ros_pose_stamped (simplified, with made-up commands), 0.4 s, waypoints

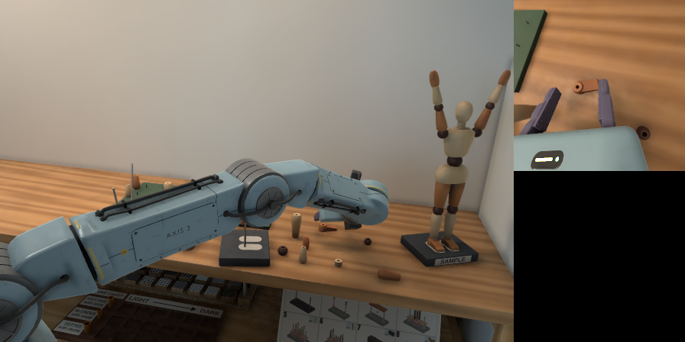R 745 -416 48, 76 29 -58, 36 -93 0, 61. Camera -297 -430 541, 91 22 -34, 24 -97 2
pose: {position: {x: 0.7449, y: -0.4160, z: 0.0482}, orientation: {x: -0.873, y: -0.162, z: -0.453, w: 0.084}}
gripper: {position: 0.0609}

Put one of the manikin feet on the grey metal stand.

pose: {position: {x: 0.7548, y: -0.4058, z: 0.0155}, orientation: {x: -0.871, y: -0.168, z: -0.452, w: 0.087}}
